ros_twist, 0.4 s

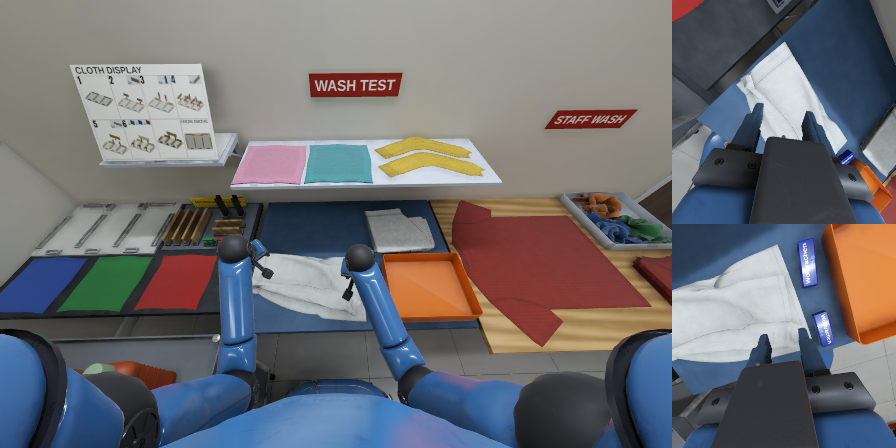R 476 -68 965, 26 -3 -96, -18 -98 -2, 41. L 515 271 1016, 42 7 -90, 60 -77 22, 56. Base. Head 0 50. Camera 108 0 1688, 64 0 -77, 0 -100 0

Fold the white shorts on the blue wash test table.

right_twist: {linear: {x: 0.011, y: 0.002, z: -0.083}, angular: {x: 0.08, y: 0.54, z: -0.14}}
right_gripper: {position: 0.041}
left_twist: {linear: {x: 0.006, y: -0.048, z: -0.045}, angular: {x: -0.31, y: 0.30, z: 0.44}}
left_gripper: {position: 0.059}
cmd_vel: {linear: {x: 0.000, y: 0.000}, angular: {z: 0.000}}
head: {pan: 0.00, tilt: 0.00}
